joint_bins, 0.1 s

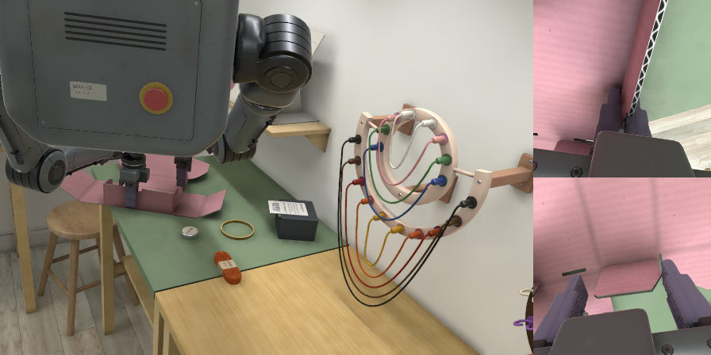R joints 37 -7 -21 47 -10 -74 -52, 631 -62 61, 18 0 -98, 97 -13 18, 78. L joints 17 -3 -18 72 -31 -89 -48, 489 82 26, 1 4 -100, -99 13 0, 7. Torso joints 506. Base. Camera -748 -139 722, 90 -13 -42, -8 -99 13

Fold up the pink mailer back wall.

123 127 131 139 125 117 128 210 128 128 128 128 128 128 128 0 128 128 128 128
